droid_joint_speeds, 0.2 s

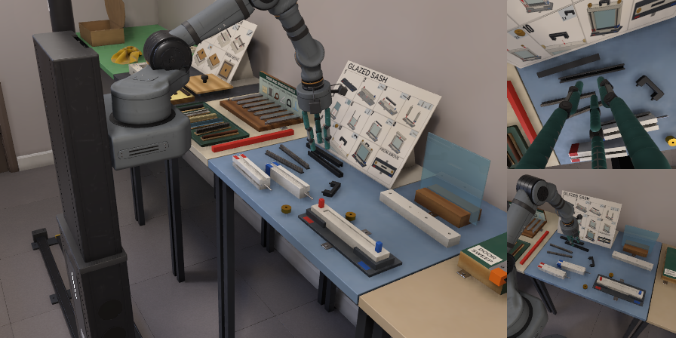R joints -45 52 53 96 3 23 133, 635 64 84, 22 2 -98, 43 -90 8, 35. Torso joints 879. Base. Camera -295 -1159 769, 44 77 -45, 87 -49 1

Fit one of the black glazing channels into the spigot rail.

[0.01, -0.01, 0.01, -0.02, -0.02, 0.01, 0.02, 0.73, 0.000, 0.000, 0.000, 0.00]
